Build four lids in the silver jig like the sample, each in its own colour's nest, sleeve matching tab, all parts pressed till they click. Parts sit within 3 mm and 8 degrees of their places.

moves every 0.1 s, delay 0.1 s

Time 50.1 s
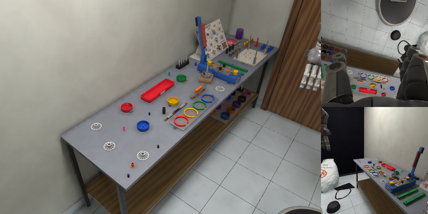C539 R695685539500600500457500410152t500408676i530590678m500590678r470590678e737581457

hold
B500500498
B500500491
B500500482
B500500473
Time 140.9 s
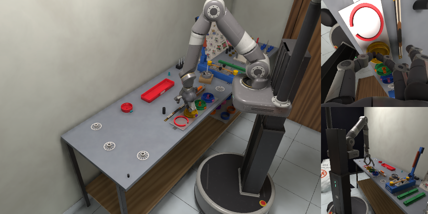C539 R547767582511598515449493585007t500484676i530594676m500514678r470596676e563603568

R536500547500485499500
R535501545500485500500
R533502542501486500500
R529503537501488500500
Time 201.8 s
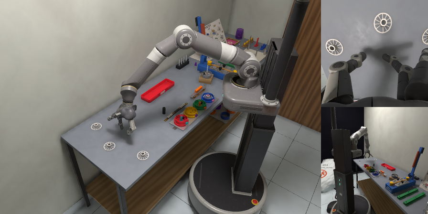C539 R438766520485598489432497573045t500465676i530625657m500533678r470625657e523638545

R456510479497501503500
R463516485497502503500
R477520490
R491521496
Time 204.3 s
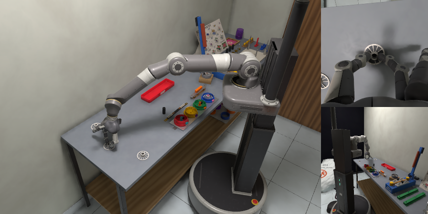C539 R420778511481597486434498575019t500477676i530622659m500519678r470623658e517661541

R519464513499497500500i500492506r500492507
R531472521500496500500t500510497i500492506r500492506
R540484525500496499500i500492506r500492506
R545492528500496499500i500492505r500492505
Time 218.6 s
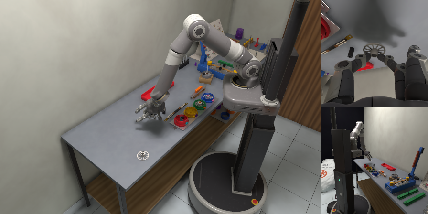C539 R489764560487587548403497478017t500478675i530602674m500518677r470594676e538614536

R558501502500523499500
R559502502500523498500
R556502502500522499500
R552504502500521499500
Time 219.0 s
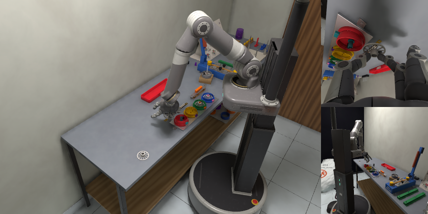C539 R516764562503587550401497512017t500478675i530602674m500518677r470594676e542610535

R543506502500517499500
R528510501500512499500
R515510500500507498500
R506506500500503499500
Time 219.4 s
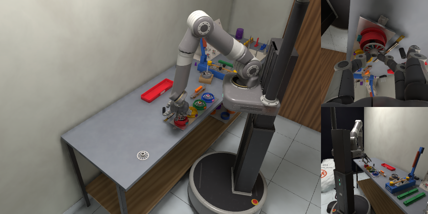C539 R530767562514586548405498531017t500478675i530602674m500518677r470594676e541611535

hold
hold
hold
hold
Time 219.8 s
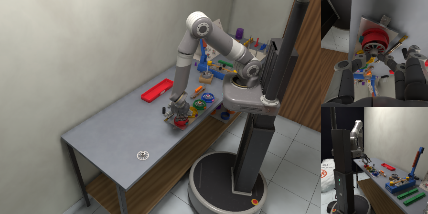C539 R530768562514587548405498532017t500478675i530602674m500518677r470594676e540611535

hold
hold
R499499501499504498500
R497499503498508496500
hold
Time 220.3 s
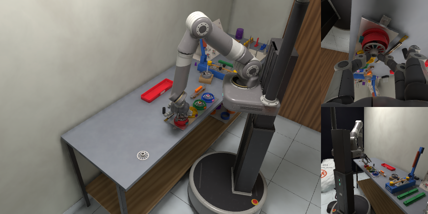C539 R530768563518587547407500536017t500478675i530602674m500518677r470594676e539612539

R499502501
R501504499
R500506500
R500506501e496505503
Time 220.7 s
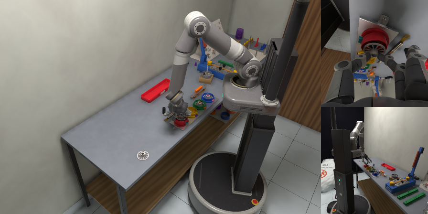C539 R529769563520587545408502538017t500478675i530602674m500518677r470594676e538613539

R500505500e496504503
R500503501
R500501502
R500501502
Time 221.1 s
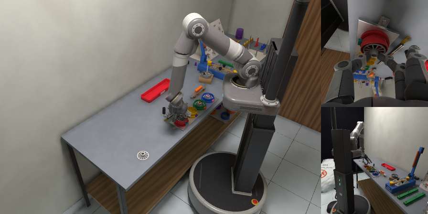C539 R529771563520587545408502538017t500478675i530602674m500518677r470594676e536615540

hold
R500501500
R501501498
R501502498
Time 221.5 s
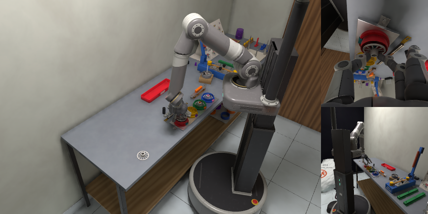C539 R529771564520587545408502538017t500478675i530602674m500518677r470594676e536615540

R501502498
hold
hold
hold
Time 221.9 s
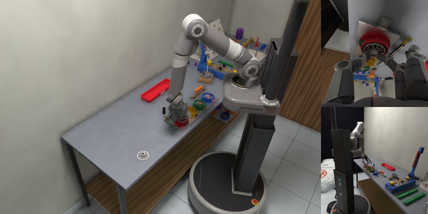C539 R530772563520587545408502538017t500478675i530602674m500518677r470594676e536616539

hold
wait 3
R500503500500502500500
R499506500501503500500
R499508500501503500500
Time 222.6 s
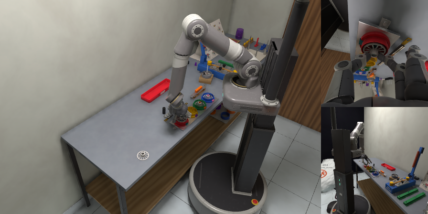C539 R530773563521587545408502540017t500478675i530602674m500518677r470594676e535617539

R499507500501503499500
hold
R500501500
hold
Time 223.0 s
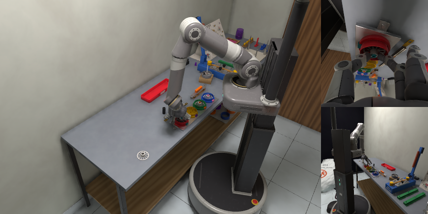C539 R529775563524586546410502543017t500478675i530602674m500518677r470594676e533619539

hold
Rt500507497i500505497m500491497
Rt500502499i500502499m500497499
Rt500499500i500501500m500501500
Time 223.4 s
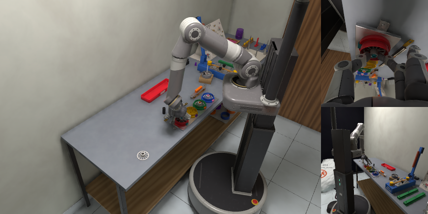C539 R529775563524586546410502543018t500477675i530603674m500519678r470594676e533619539

Rt500498500m500502500
Rt500497500m500503500
Rt500496500i500499501m500503500
Ri500503498m500504500r500506498
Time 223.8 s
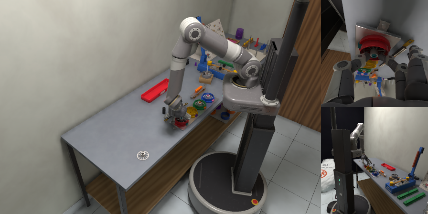C539 R529775563523586546410502543024t500474675i530603674m500522678r470594676e533619539

Rt500498500i500512492r500515493
R500500501499500501500i500513491r500517491
R501499502493500505500i500518486r500516490
R502497502486499509500i500512491m500501500r500515489
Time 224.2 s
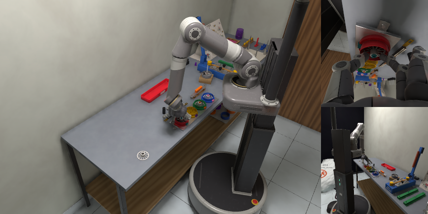C539 R529775563522587544410501543029t500473676i530612668m500524678r470609669e533619539

R503496503483499511500i500509493r500513490
R502498502483499510500i500509492
R501499500489500506500i500505496r500505496
Ri500504496
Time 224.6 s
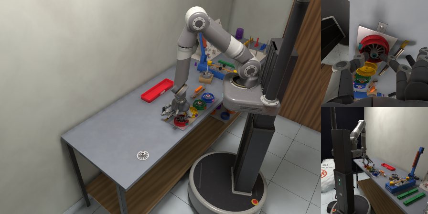C539 R530774563508597521409498542029t500473676i530622659m500525678r470623658e540609549

Rr500501499
R500500500
Rt500503500m500496500
R500502501t500504500
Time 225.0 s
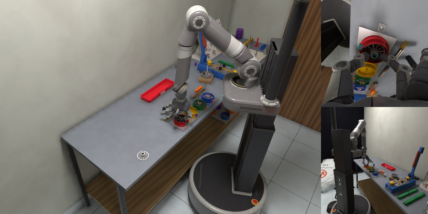C539 R530774563508597521409498542029t500473676i530624657m500525678r470624657e540609549

R500503501m500496500
R500502500t500504500m500496500
R500501500t500504500m500496500
Rt500499500m500500501
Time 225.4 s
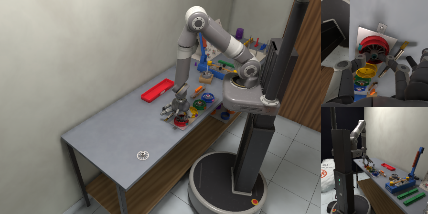C539 R530775563508597521409498542020t500477676i530624657m500521678r470624657e539610549

Rt500502499i500498502m500495498r500499501
Rt500506498i500494505m500489496r500493506
Rt500509497i500493506m500485494
Ri500492506m500487495r500492506
Rt500509497i500492506m500487495r500492506
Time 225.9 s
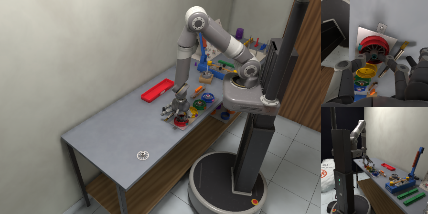C539 R530775563508597521409498542018t500477675i530620661m500519677r470620661e539610549

R500501501i500492506r500492506
R501505501t500509497i500492505r500492505
R502510501i500492505r500492505
R503512500i500492505r500492505
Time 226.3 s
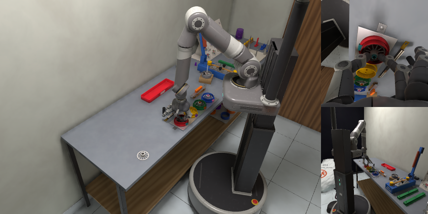C539 R530776563508597521409498542018t500478675i530609668m500519677r470609669e538611548

R503514501i500492505r500492505
R502513501i500492505r500492505
R501511501i500492504r500494503
R500506501
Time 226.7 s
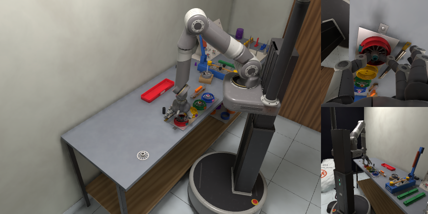C539 R531777563507597521409498542018t500480674i530601673m500521676r470601674e538612546

R499500501
R498496501i500497501r500498501
R499493500
R499494500
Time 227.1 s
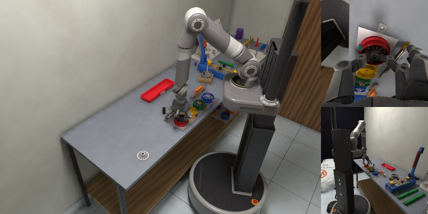C539 R530776563508597521409498542018t500478675i530595676m500520677r470597676e539610549

hold
hold
hold
hold
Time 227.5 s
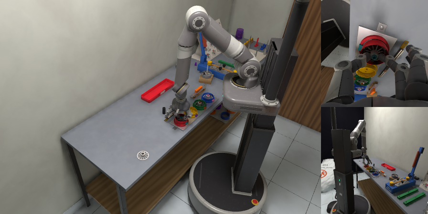C539 R530775563508597521409498542018t500478675i530594676m500519677r470596676e540610549

hold
hold
R500503500t500505499m500493498
R500505500t500501500m500499500
Rt500499500m500502500
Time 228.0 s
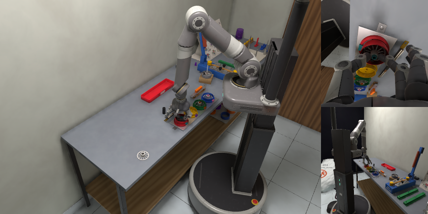C539 R530775563508597521409498542019t500477675i530594676m500520677r470596676e539611548

R500501500t500497500m500503500
Rt500496500m500503500
R500499500
R500494500m500502500
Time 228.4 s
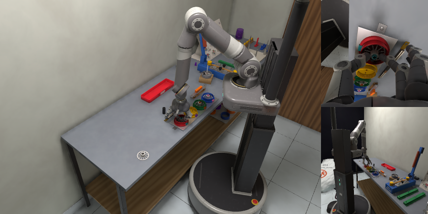C539 R530776563508597521409498542025t500475675i530594676m500523678r470596676e539611548

R501488500
R501481501t500499500i500514493m500502500r500513493
R503476500t500499500i500517491m500502500r500520488
R513475498t500499500i500517490r500520487e523478510
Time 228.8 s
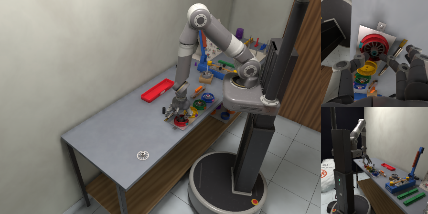C539 R530771563507597521409498542028t500473676i530596675m500524678r470598675e543606551

R524477496t500499500i500516489r500514490e524478504
R527486496i500514490m500501500r500511491e518485495
R524496497t500499500i500511492r500508494e509493491
R513500498i500506495
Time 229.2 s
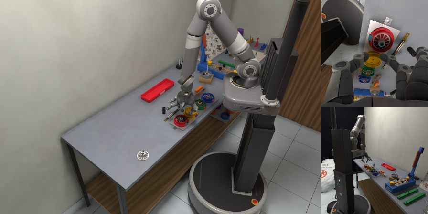C539 R540761562507598521409498542031t500472676i530621660m500526678r470620660e553597551

R504500499r500503498
Ri500501499
Ri500502498
Ri500503497
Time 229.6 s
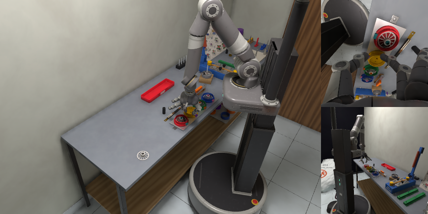C539 R542761562507597521409498542032t500471676i530622659m500526678r470624658e553596551

B494500500
Rr500502498 B484500500
B472500500
R502499500 B462500500
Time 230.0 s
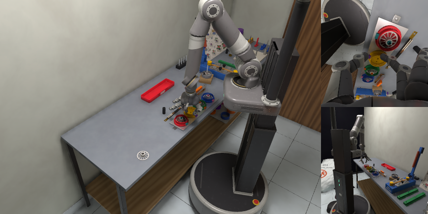C539 R545762561508597521409498542032t500471676i530622659m500526678r470623659e556597550

B454500499
B447500499
B441500499
B437500500
